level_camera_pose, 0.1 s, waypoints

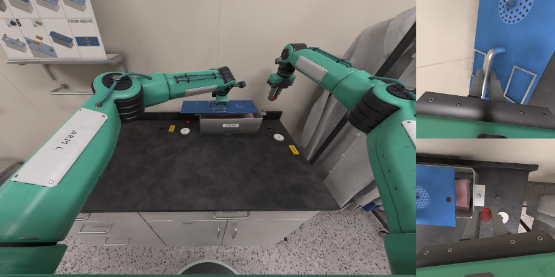R 339 322 689, -4 98 18, 97 0 25, 21. L 61 348 700, -1 76 65, 0 65 -76, 11. Base. Head 0 41. Camera 536, 0 66 75, 100 0 0
R585580422496598518597500525021 L515587425499576565500565424011 B500500500 E500500

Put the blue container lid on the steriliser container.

R585580422496598518597500525015 L519587426500577564500564423006 B500501500 E502500
